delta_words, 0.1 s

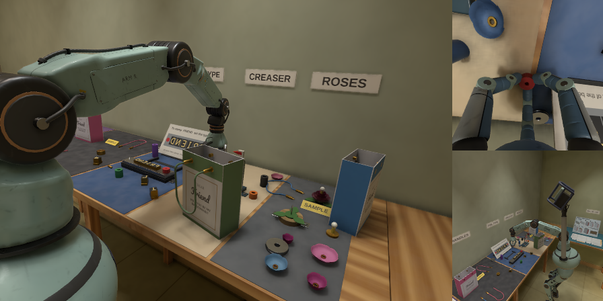R -26 377 956, 0 100 -1, -59 1 81, 20, tips 0 -19 146, 14 9 145, -15 9 145. Base. Camera 396, 2 31 95, 100 -5 0

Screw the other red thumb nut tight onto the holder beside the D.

R left 1 up 19 close 15t500519490i478486484m522487486 B500500500
